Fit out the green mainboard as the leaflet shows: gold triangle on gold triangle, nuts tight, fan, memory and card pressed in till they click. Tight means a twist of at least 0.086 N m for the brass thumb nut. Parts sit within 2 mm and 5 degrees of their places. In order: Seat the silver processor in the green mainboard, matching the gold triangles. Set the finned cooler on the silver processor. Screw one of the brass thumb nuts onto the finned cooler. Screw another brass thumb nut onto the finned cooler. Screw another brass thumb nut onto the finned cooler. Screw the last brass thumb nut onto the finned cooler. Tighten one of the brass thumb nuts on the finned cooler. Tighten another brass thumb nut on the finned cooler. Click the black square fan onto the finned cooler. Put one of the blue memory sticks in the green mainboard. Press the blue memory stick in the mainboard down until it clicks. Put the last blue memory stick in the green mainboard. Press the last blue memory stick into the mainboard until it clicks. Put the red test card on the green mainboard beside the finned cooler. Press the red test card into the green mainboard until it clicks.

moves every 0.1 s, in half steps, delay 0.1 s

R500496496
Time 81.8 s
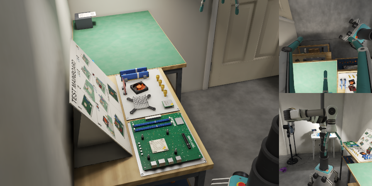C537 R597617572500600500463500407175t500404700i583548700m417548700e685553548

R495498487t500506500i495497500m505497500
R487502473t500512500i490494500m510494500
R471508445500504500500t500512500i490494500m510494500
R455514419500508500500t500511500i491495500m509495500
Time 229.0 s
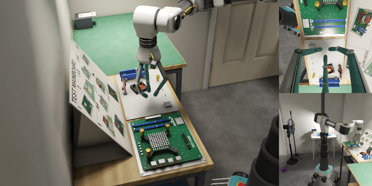C537 R506652449500600499403500524025t500481699i517509699m483509699e564585517

R517498594502372500500
R519498594502372498500e552476563
R519498594502372500500e554474561
R519498596500372500500e557474560
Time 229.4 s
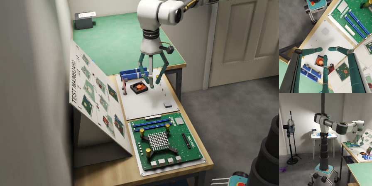C537 R509652467500600500417500445025t500481699i517509699m483509699e575581531

R519498600500376500500e561478558
R522502609500392498500e565482556
R523508615502412498500e571498553
R522516605502444500500e568512545
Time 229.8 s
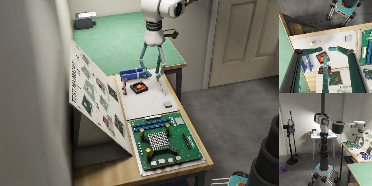C537 R512652485500600500467500406025t500481699i517509699m483509699e586578541

R516522584e553516531
R511526551e534512519
R504524524
R504520504
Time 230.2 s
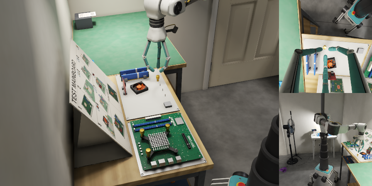C537 R514656497500600500479500402025t500481699i517509699m483509699e592580544

R502514498
hold
R500504498
hold
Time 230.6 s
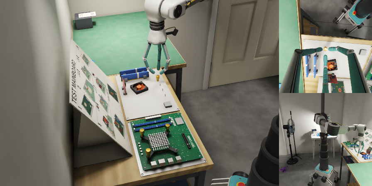C537 R515659497500600500478500402025t500481699i517509699m483509699e593581545

hold
hold
R502514496
R502528496
R502538496
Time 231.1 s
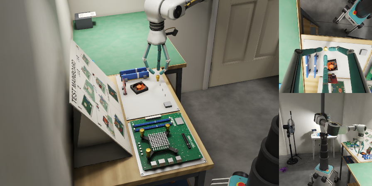C537 R514659497500600500478500402025t500481699i517509699m483509699e593581544

R500532498
R500522498500500500500
hold
hold
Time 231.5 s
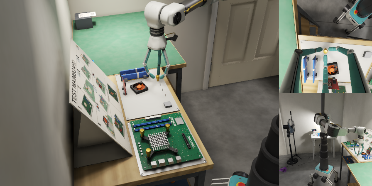C537 R515665497500600500478500402025t500481699i517509699m483509699e593584544

R500500498
hold
hold
hold
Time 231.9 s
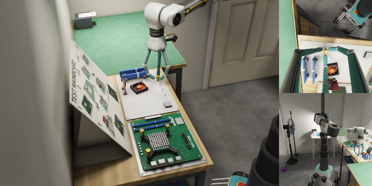C537 R514666497500600500478500402025t500481699i517509699m483509699e593584544

Rt500502500i498499500m502499500
R502496496t500504500i496498500m504498500
Rt500504500i496498500
Rt500504500i496498500m504498500
Rt500504500i496498500m504498500
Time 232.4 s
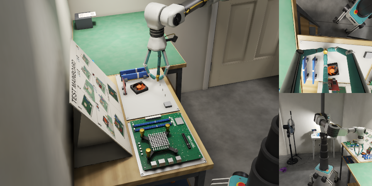C537 R515666497500600500478500402017t500485699i513507699m487507699e593584544

Rt500504500i496498500m504498500
Rt500501500i499499500m501500500
Rt500504498i494496497m506496497
Rt500509497i488492495m512493495
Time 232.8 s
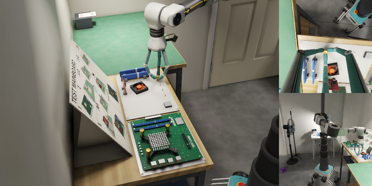C537 R515666497500600500478500402013t500487700i511507700m489507700e593584544

Rt500512495i484491493m515491493
R500496498i485491494m515492494
R500482498t500511496
R500462496
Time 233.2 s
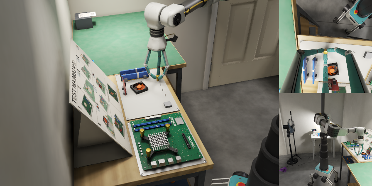C537 R515665497500600500478500402010t500489698i510506699m490506699e593584544

R503440490
R504426480
R506428460500498500500
R506434438500492500500
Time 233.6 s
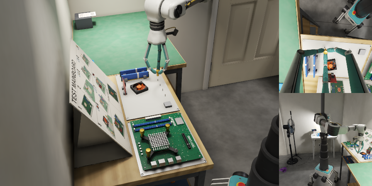C537 R515657496500600500478500402010t500489698i510506699m490506699e593581544

R509452408500472498500
R511466387500448498500e447484467
R512482377500420498500
R514492377500398500500
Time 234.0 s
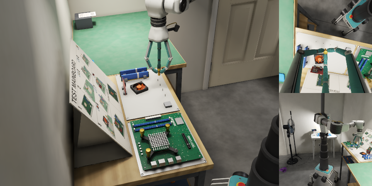C537 R516649481500600500497500400010t500489698i510506699m490506699e586578541

R513496381500386500500
R513496385500380500500
R511498387500380500500
R511498389500378500500
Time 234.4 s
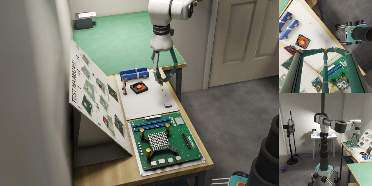C537 R518648461500600500558500419010t500489698i510506699m490506699e576578533

R511498389498378500500e447492443
R513496389498378500500e446488437
R513498387498378500500e448488435
R513498387500380502500
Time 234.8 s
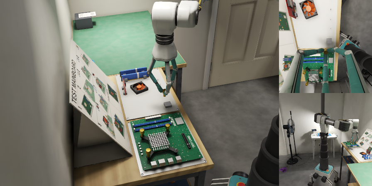C537 R519648443500600500597500476010t500489698i510506699m490506699e567576523

R513498387500380502500t500510497i486490493m515492494
R513498389500378502500
R511498389500378500500
R511498387500378500500
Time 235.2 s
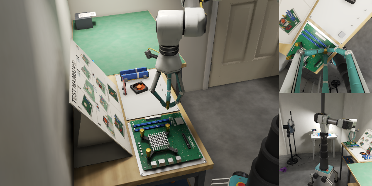C537 R521648422500600500585500552010t500488699i510506699m490506699e556575507

R511498383500384500500
R514500375498392500500
R514504373498418500500
R514510377500444500500
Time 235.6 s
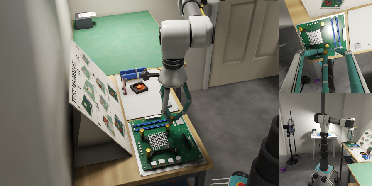C537 R522648405500600500543500590010t500488699i510506699m490506699e550574494

R512518399500470502500
R509524427
R506524458
R502522480
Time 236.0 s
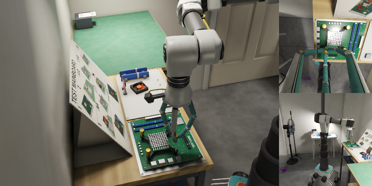C537 R524652388500600500526500597010t500488699i510506699m490506699e546576477

R501516492
R502512498
R502508498
R502504500
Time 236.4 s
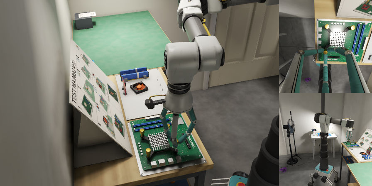C537 R524655387499600499526501597010t500488699i510506699m490506699e546577476

hold
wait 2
R502502500
R502504500
R502508500
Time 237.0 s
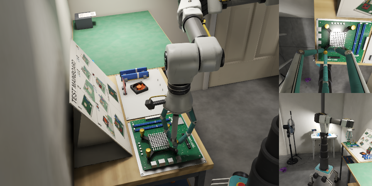C537 R524655387499600499526501597010t500488699i510506699m490506699e546577477

R502508498
R502510498
R502512498
R502510498
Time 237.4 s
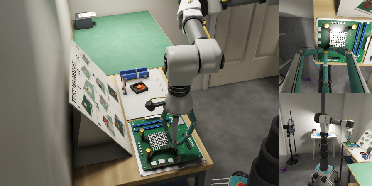C537 R524657387499600499526501597010t500488699i510506699m490506699e546578477

R502508498
hold
hold
R502500498500546498500
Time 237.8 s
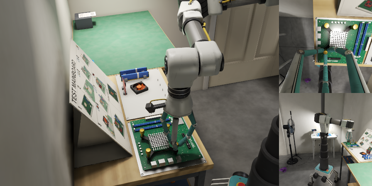C537 R524658387499600499526501597010t500488699i510506699m490506699e547579477

R502500498500592498500
R502500498500628500500
R500500498500638500500
R500500498502642500500e504522498
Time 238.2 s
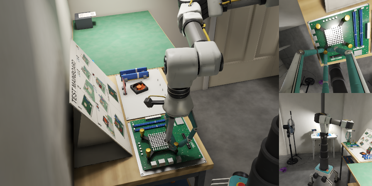C537 R524658387500600499561500579010t500488699i511505699m491506699e547581477

R500500498500642500500
R500500498500642500500
R500500498500642500500
R502500498500644500500
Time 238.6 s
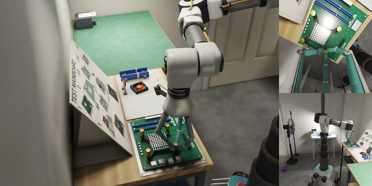C537 R524658387500600500600500510010t500488699i511505699m491506699e548586476

R502500498502644500500i485492494m514491494
R502500498502644500500
R502500498500642500500
R502500498500642500500
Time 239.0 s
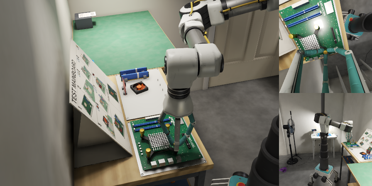C537 R524658387500600500567500426010t500488699i510506699m490506699e550593475

R502500498500642500500e506520497
R502500498500642500500e502506498
R502500498500642500500
R502500498500642500500e500498502
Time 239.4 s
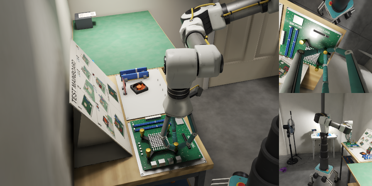C537 R524659387500600500492500400010t500488699i510506699m490505699e551596475

R502500498500644500500e502504502
R502500498500644500500e500500502
R502500498500642500500e498496502
R502500498500642500500
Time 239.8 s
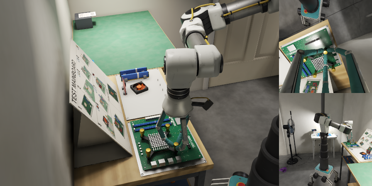C537 R524659387500600500428500431010t500488699i510506699m490506699e551596474

R502500498500642500500e500496502
R502500498500644500500e500498502
R502500498500642500500
R502500496500642500500e498494502
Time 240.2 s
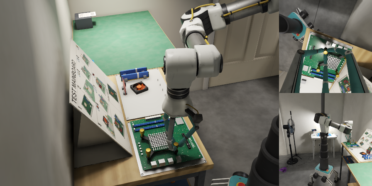C537 R524659387500600500401500516010t500488699i510506699m490506699e551596475

R502500496500642500500
R502500496500644502500e504510498
R502500496500636502500
R500500498500598500500
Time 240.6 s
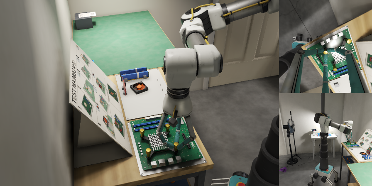C537 R524659387500600500436500577010t500488699i510506699m490506699e551597474

R500500498500552500500
hold
hold
hold
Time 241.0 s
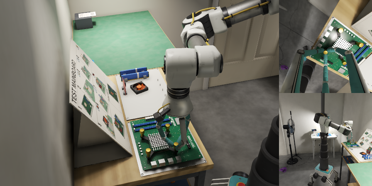C537 R524659387500600500474500597010t500488699i510506699m490506699e552600474

R500500496500498500500t500508497i489494496m511493495
R500500496500488500500t500503499i496498499m504498499
R500500496500450500500t500499500i501500500m499500500
R502500498500408500500t500498500i501500500m499500500
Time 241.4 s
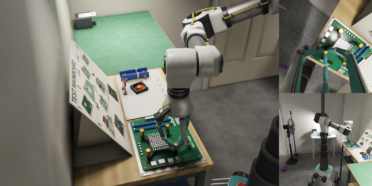C537 R524659387500600499471501596012t500488699i511507699m489506699e552600474

R500500498500376500500t500498500i502500500m499501500e487462511
R502498498500364500500t500498500i502501500m499501500
R500498498500360500500t500498500i502501500m498502500
R502498498500360500500t500498500i502501500
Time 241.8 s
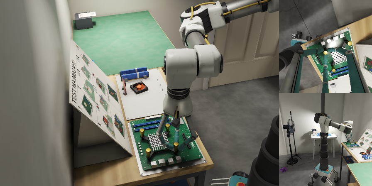C537 R524659387500600500412500547018t500485699i513508699m487508699e550593475

R500498498500360500500t500498500i502501500m498501500e489460505
R500498498500360500500t500498501
R500498498500360500500m499501500
R502498498500360500500
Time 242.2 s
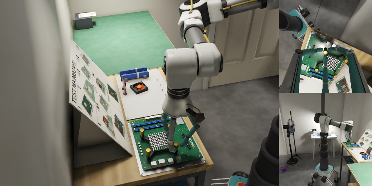C537 R524659387500600500402500478022t500482699i515509699m485509699e548588476

R502498498500360500500
R500498496500358500500
R499496492500358500500m502507501
R499496490500358500500m503514502e492466495
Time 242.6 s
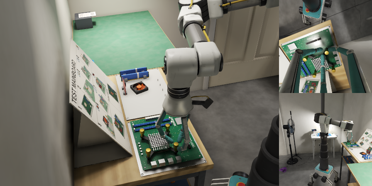C537 R524658388500600500457500410022t500482700i515509699m484507699e547582476

R500498496502358500500m500503501
R502498498500358500500
R502498498500358500500m500499500
R502498498500360500500
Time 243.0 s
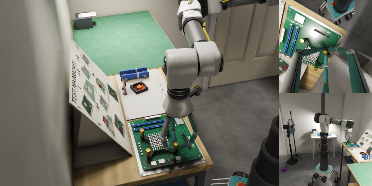C537 R524658387500600500537500407023t500482700i515509699m484510700e546578476

R500498498500360500500
R502498498500360500500
R502498498500360500500
R502498498500360500500e496476496
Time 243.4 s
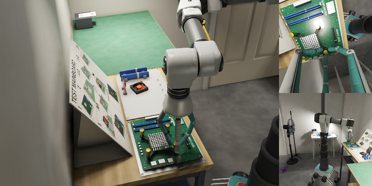C537 R524658387500600500593500462023t500482700i515509699m484510700e546575476

R502498498500360500500
R500498498500358500500
R502498498500358500500
R502498498500358500500
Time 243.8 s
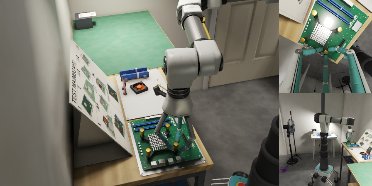C537 R524658387500600500595500532023t500482700i515509699m484510700e545572476

R502498498500360500500
R500498498500366500500t500503500i498499501m503497500
R500498500500400500500t500505500i496498501m505496500e500486502
R500498500500438500500t500505500i496497500m505497500
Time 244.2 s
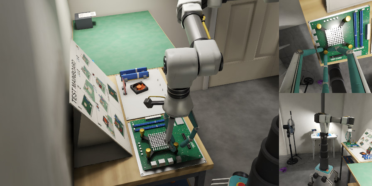C537 R524658387500600500538500593018t500485700i514508700m487507700e545570475

R502498498500472500500t500505500i494497500m506497500
R502498498t500502499i495497499m501499499
Rt500503499i497498498m504498498
Rt500507498i491495496m510494496
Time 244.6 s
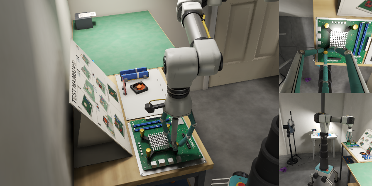C537 R524658387500600500526500597013t500487700i511506700m488506700e545569475

Rt500510497i488493495m514493495
Rm513493495
R502498498500524502500
R502498498500568502500
R502498498500610500500
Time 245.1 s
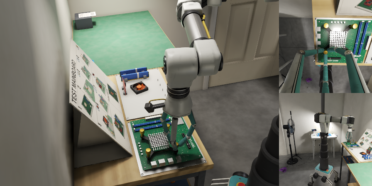C537 R524658387500600500538501593011t500489699i511506700m490506700e545569475

R502498498500632500500
R500498498500640500500e500512498
R502498498502642500500
R502498498500642500500t500511496i486493494m514491494
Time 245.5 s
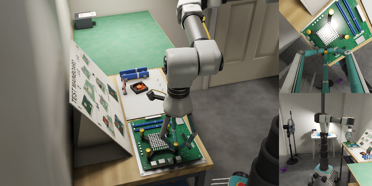C537 R524658387500600500592500539011t500488699i511506700m490506700e545571476

R502498498500642500500t500512495i484492493m515490493
R502498498500642500500i483491493m516490493
R502498498500642500500e502514502
R502498498500642500500
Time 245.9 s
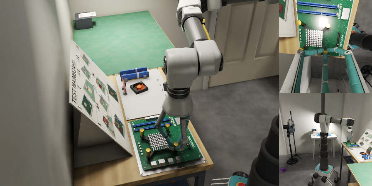C537 R524658387500600500595500469010t500489699i510506699m490506699e546574476

R502498498500642500500
R502498498500644500500
R502496496500644500500
R502498496500644500500
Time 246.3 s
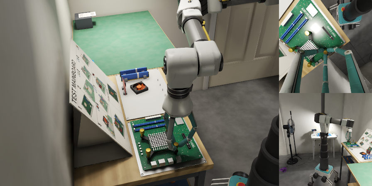C537 R524658387500600500542500409010t500488699i510505699m490506699e546577476

R500498498500642500500e502518498
R500498498500642500500
R502496498500642500500
R502498498500642500500
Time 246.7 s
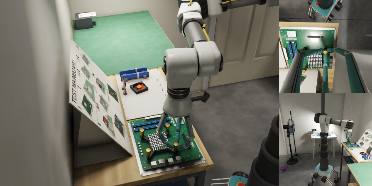C537 R524658387500600500462500407010t500488699i510505699m490505699e547580476

R502498498500642500500
R502498498500642500500
R500498498500644500500e506526497
R500498498500644500500
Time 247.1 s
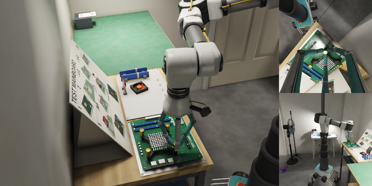C537 R524658387500600500403500474010t500489699i510506699m490506699e548587476

R500496498500642500500
R502498498500642500500
R502498498500642500500
R502498498502642500500e511536493
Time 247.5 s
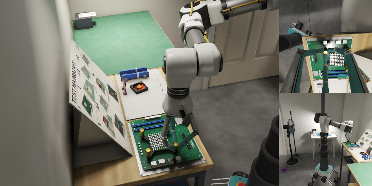C537 R524658387500600499416501553010t500489699i510506699m490506699e550593476

R502498498502642500500
R502496498502618500500
R502496498500576500500
Rt500510497i486493495m513492495
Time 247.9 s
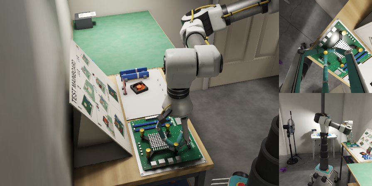C537 R524658387500600500466500594010t500489699i510506699m490506699e551597474

Rt500508498i488494496m511493496
hold
Ri488494495
R502498498
hold
R502498498500498500500t500504499i494497498m506496498
R502498498500496500500t500500501i500500501m500500501
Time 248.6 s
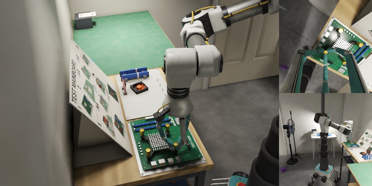C537 R524658387500600500474500596011t500488699i511506700m489506700e552599474

R502498498500470500500t500499500i501500500m499500500
R500498498500428500500t500498500i501501500m499501500
R500498498500390500500t500498499i502501499m498501499e487462509
R500498498500368500500t500497499
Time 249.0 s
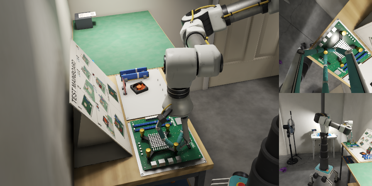C537 R524658387501600500452501588015t500486700i512507700m488507700e551597474

R502498498500362502500t500496500i504502500m496502500
R502498498500360500500i503502500m497502500
R502500498500360500500
R500498498500360500500e490462503
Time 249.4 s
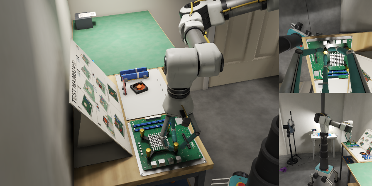C537 R524658387500600500402500518024t500482700i516509700m484509700e549589476

R500500498500360500500
R502498498500360500500
R502498498500358500500
R500498498500358500500m502503500
